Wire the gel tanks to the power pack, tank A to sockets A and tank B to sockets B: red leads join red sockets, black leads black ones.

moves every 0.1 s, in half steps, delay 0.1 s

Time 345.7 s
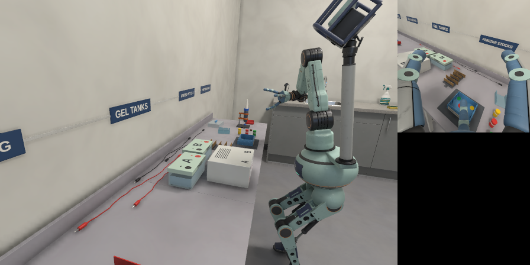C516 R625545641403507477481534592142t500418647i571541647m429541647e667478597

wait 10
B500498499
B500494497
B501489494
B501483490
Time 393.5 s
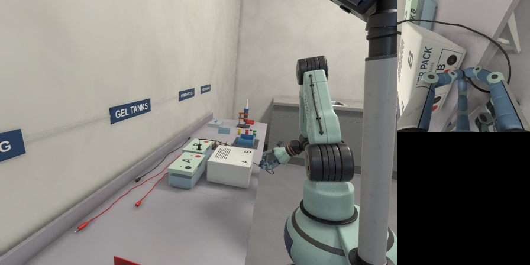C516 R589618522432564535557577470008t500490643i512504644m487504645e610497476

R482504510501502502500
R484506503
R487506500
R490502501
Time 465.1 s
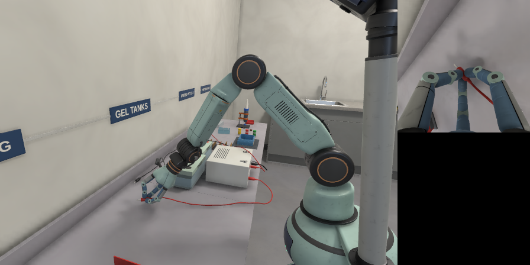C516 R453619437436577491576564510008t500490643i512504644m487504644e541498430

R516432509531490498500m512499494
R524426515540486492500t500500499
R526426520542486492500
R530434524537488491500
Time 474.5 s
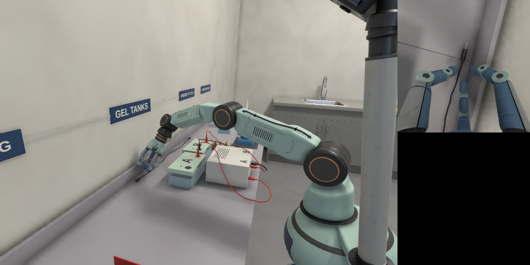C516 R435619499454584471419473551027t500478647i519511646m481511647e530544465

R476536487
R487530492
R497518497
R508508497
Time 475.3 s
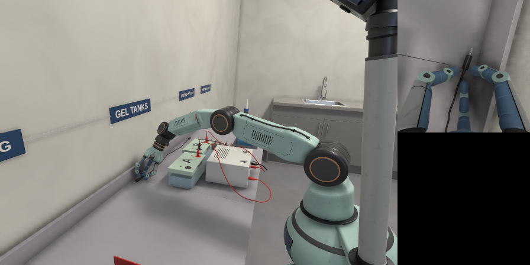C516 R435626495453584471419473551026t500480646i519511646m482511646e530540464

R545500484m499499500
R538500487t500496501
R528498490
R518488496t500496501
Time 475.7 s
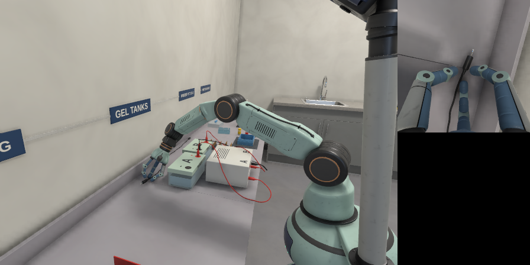C516 R444626492453584471418472551027t500479646i519511646m481511646e534530463

R509474501499502498500
R503474501494514496500t500501500
R500480500487528492500
R500484500480538490500
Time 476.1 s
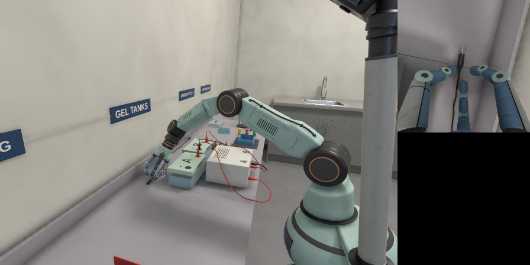C516 R446622492453584472420474555029t500476647i519511646m481510646e535527462

R501484502476542487500t500501500
R501484504476542485500
R501486504474540486500m500501500
R503488503472540487500
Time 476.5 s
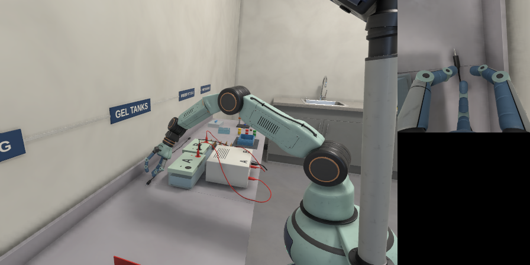C516 R446618492453583471442495581028t500478647i519511646m481510646e536525462

R504488505471540485500
R504488505471540483500
R504490505468538482500
R504492505468538482500
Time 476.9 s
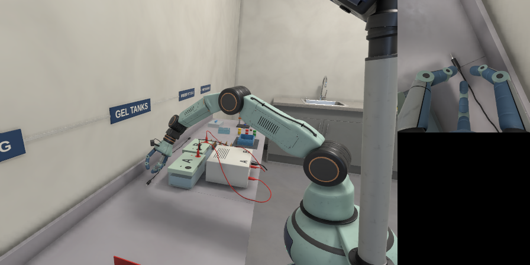C516 R447616493453582468466517593028t500478647i519511646m481511647e536525463

R502492506469538479500
R501500502469536477500
R500508500467534478500
R497510499469534477500
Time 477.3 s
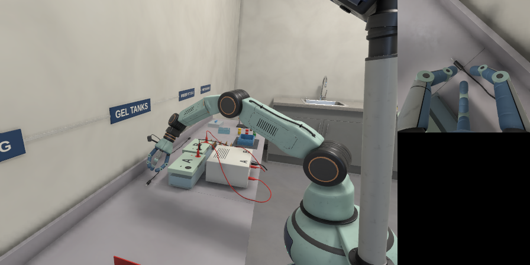C516 R447615493456580460501545589028t500478647i519511646m481511647e536532466

R495510498470532476500
R494510496470532475500
R497508497469530473500
R497506499477524476500
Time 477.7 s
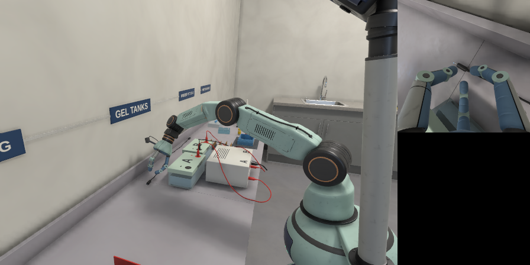C516 R447617492461578451531561573028t500478647i519511646m481511647e534542469

R497506499486516486500
R497504499494508494500
R500500500497502499500
hold
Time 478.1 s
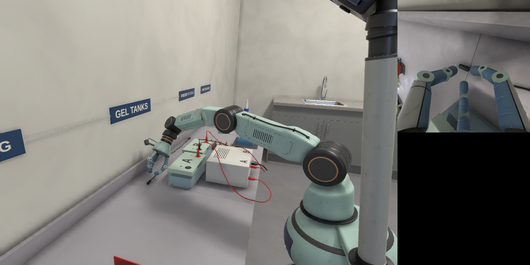C516 R446618492463577448544564563028t500478647i519511646m481511647e533546470

R500500500
hold
R498504501500490500500
R496508501500478500500
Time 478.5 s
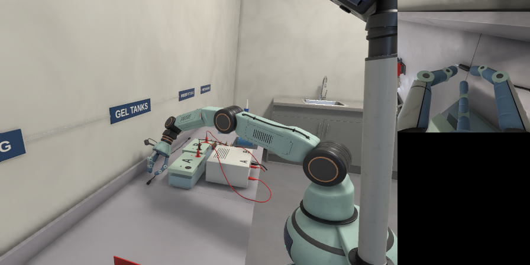C516 R446617492463577447543564563028t500478647i519511646m481511647e534546470

R498516494500478500500
R497520484500488500500
R492522477
R487528475
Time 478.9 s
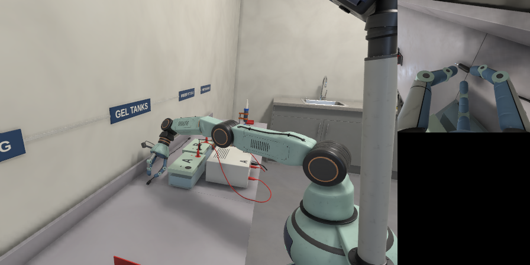C516 R446621490470577443536564568028t500478647i519511646m481511647e532562471

R488528479
R494520489
R499514498t500502499i498499499m502499499
R500514500t500506498i493496497m507496497
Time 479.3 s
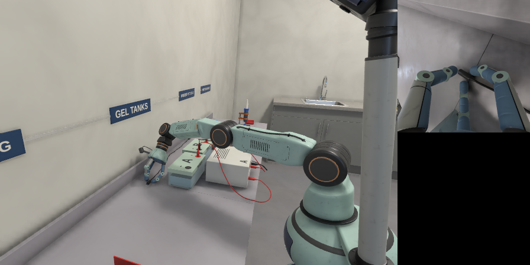C516 R444626486470577443535564568028t500478647i519511646m481511646e530562469

R500514500t500502499i498499499m502499499
Rt500505498i494498498m506497498
Rt500509497i490496496m510496496
hold
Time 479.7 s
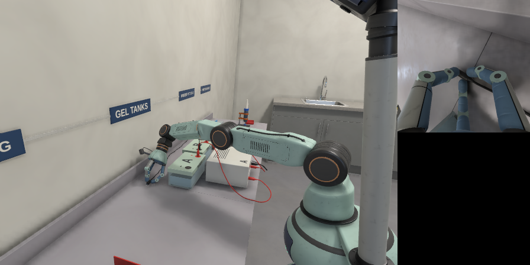C516 R444627486470577443535564568013t500485644i513505643m487505643e530563469

Rt500506497i491497496m509497496
Rt500505497i490497495m511496495
R500492500
R500478500i489497495
R500460500t500501500
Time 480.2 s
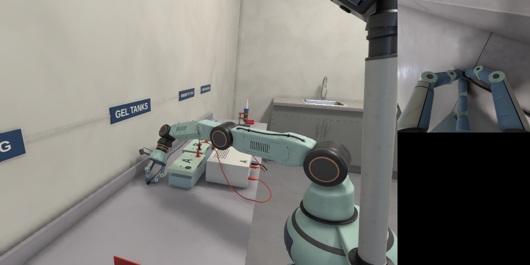C516 R444627486470577443535564568009t500489642i513505643m488504643e530563469

R500452500i488497494m511497494
R500464500
Rm512498494
hold
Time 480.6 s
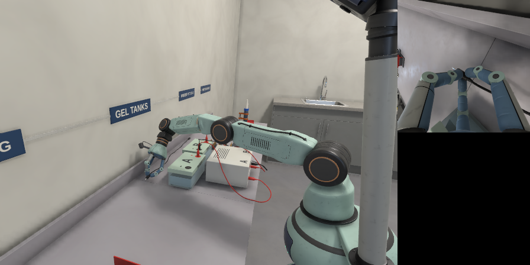C516 R444619486470577443536564568008t500489642i512504643m488504643e531556469

hold
R499464485496502501500
R498430471495506504500t500500501i489498495m511499495
R497426463494516508500t500499500
